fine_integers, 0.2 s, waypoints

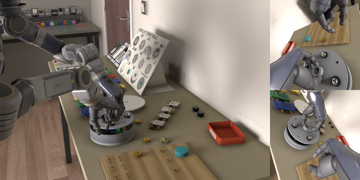R 384 -144 111, 0 0 -100, 71 71 0, 11, tips 15 29 124, 15 66 125, 6 43 74, -10 40 66, -21 39 60. L 425 6 89, 0 0 -100, -70 71 0, 24, tips 15 -26 124, 23 -65 125, 6 -65 125, -10 -43 56, -22 -42 51. Base. Camera 344 -1062 596, 15 92 -36, 99 -17 -2
38395,-14367,11140,-11969,-29013,49,1095,1509,2855,12439,1546,6561,12521,611,4339,7417,-1005,3991,6580,-2145,3924,5980,42505,638,8898,11929,-29060,-34,2377,1453,-2637,12388,2333,-6545,12487,579,-6482,12515,-1025,-4277,5564,-2185,-4170,5102,0,0,0

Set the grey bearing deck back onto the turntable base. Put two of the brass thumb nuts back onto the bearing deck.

38391,-14346,11146,-11885,-29034,-18,1182,1522,2905,12442,1483,6613,12502,610,4369,7342,-1013,4006,6532,-2154,3898,5982,42409,641,8846,12003,-29032,-87,992,1703,-5458,11386,2139,-5182,11986,538,-4886,11817,-1038,-4305,5522,-2110,-4087,5178,-12,51,-1
